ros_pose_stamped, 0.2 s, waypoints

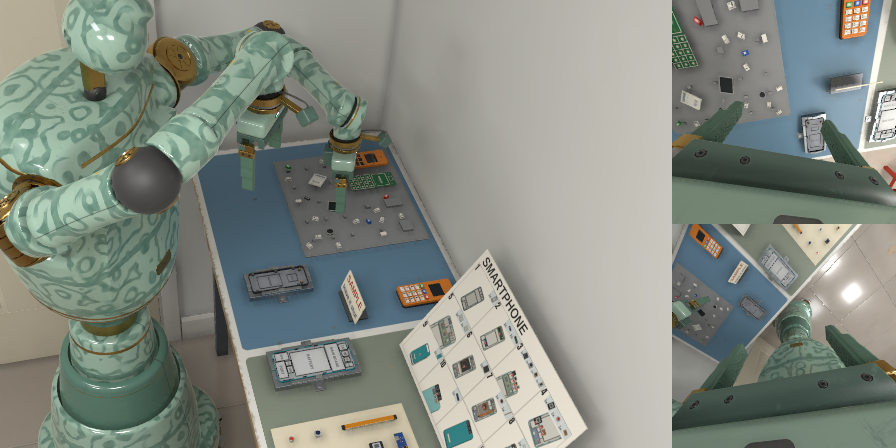R 348 12 510, 0 0 -100, 0 -100 0, 110. L 408 357 180, 6 -5 -100, 21 -98 6, 110. Base. Camera 761 -1052 1465, -18 70 -69, 95 31 7
right_pose: {position: {x: 0.3480, y: 0.0123, z: 0.5100}, orientation: {x: 1.000, y: 0.001, z: -0.002, w: 0.001}}
right_gripper: {position: 0.1100}
left_pose: {position: {x: 0.4082, y: 0.3573, z: 0.1799}, orientation: {x: 0.994, y: 0.106, z: 0.027, w: 0.027}}
left_gripper: {position: 0.1100}
base: {forward: 0.0000, left: 0.0000, turn_left: 0.000}

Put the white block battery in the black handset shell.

right_pose: {position: {x: 0.3476, y: 0.0122, z: 0.5097}, orientation: {x: 1.000, y: 0.000, z: -0.001, w: 0.000}}
left_pose: {position: {x: 0.4028, y: 0.3605, z: 0.1722}, orientation: {x: 0.994, y: 0.107, z: 0.013, w: 0.012}}
base: {forward: 0.0001, left: 0.0003, turn_left: 0.000}
